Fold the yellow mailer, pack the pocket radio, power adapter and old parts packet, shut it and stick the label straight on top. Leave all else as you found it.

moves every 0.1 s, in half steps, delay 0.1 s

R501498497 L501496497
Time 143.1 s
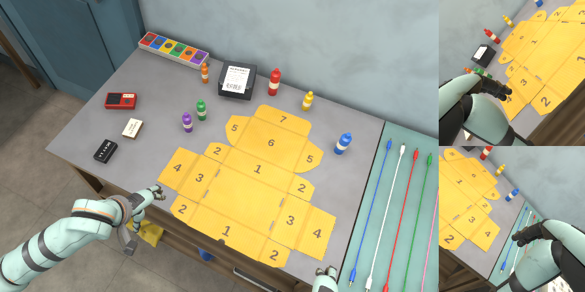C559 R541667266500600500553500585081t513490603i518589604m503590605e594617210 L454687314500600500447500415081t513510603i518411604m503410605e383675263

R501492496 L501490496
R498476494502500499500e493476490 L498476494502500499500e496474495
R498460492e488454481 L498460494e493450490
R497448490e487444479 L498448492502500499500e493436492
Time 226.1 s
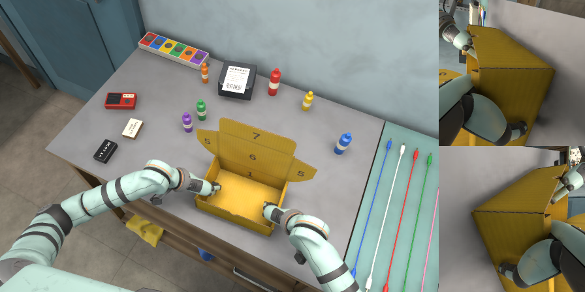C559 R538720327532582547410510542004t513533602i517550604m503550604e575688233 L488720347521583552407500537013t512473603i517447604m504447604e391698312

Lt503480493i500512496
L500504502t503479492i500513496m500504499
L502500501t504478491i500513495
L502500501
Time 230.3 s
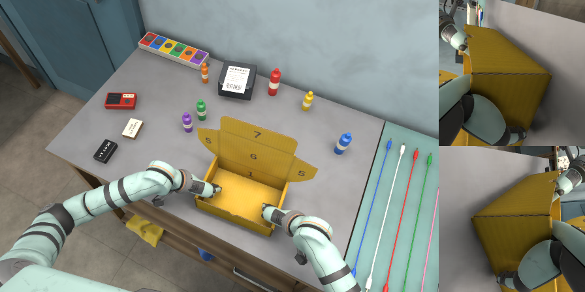C559 R536721327522584549408502539009t508523604i518544602m504545602e576689231 L488721346519584551407499537011t507477603i517456601m504451602e392698313

R500452494501498504500t502493500i500513502m500511502 L495452495499502496500t502508500i500488503m500490502
R497426488487498507500t503489500i500521502m500515502 L491422488485502504500t504513501i500480504m500483503
R498410486478500510500t503484501i500524503m500520503 L489406488475502508500t504517502i501475504m500479503
R504402484471500514500t503483501i500523502m500521502 L487404491470500512500t503518501i501476502m500478502
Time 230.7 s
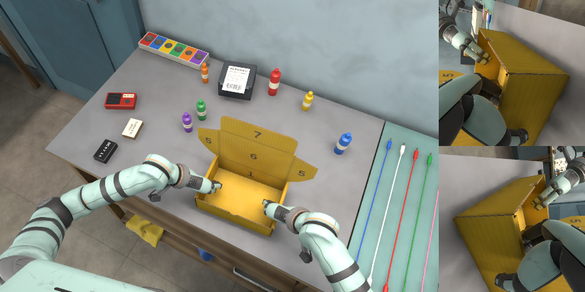C559 R536709325519587545408501538030t510516604i518560604m504557604e581679235 L487709345518587545408500538034t510486604i517442605m503438604e392689320

R513404480469500514500t502482500i500520500m500520501 L481416497471494509500t502515501i501478500m500479501
R529412476474500511500t501482499i500515499m500522500e522430515 L474438505480482503500t501517499i500485499m500483500
R546418472478500510500t501486498i500509499m500516499 L464458511487466497500i500488498
R560424468482500509500i500506499 L453468518490450494500e461488492
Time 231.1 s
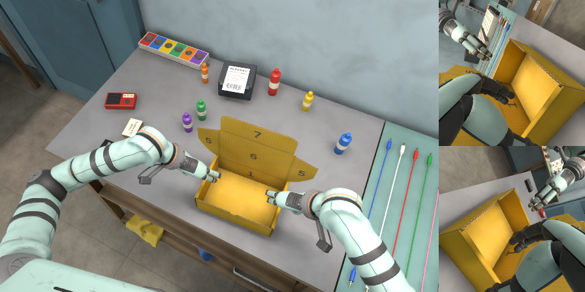C559 R541690321511596526408500538076t512495604i518584605m504583606e587663237 L482694345511594531404502529079t512506604i518416605m503414606e388677327

R558436470485500506500i500504499 L444476523492440492500e455494485
R547454475489500505500 L439482526492438492500m500499500e452492481
R531472484492500502500 L434490533490438492500
Ri500501500 L430494543490440492500
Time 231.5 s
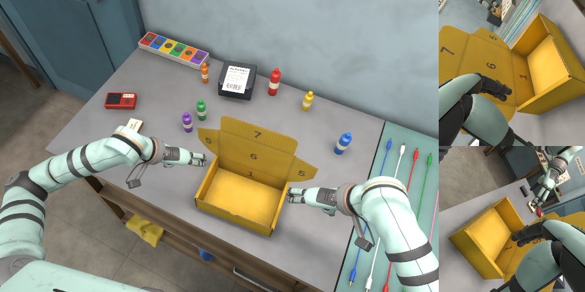C559 R552678314506598517408499538081t513489603i518588604m504589605e591654233 L469689351504596528402508484081t512510603i518411604m503411605e377675323

R502498500 L424498557490440492500
L418498573490436492500e464488480
R500498498 L411498589488434493500e474490486
L406498601488432493500e482486492
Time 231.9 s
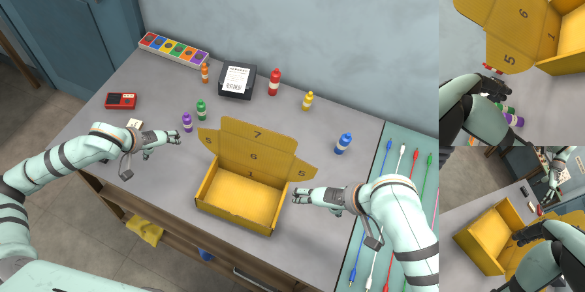C559 R553677314507598516408500538081t513489603i518589604m504589605e591654234 L452688365499598520421511440081t512510603i518411604m503410605e368671318

L406498609490432492500e494486502
L407498613490434492500e507486511
L411498610490438494500e518488520
L415496604490442494500e527490526
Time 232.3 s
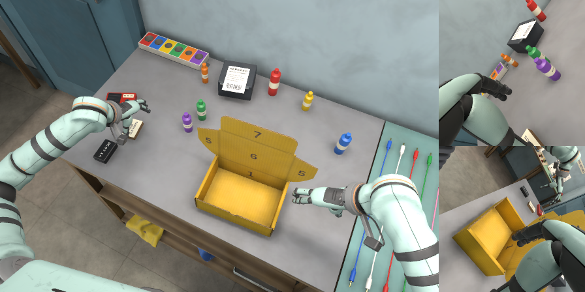C559 R553677314507598516408500538081t513489603i518589604m504589605e591654234 L432688389498600509460507409081t512510603i518411604m503410605e368668320

L425498594493448496500
L439496582495456497500
L452498562495468497500
L469498541498478499500
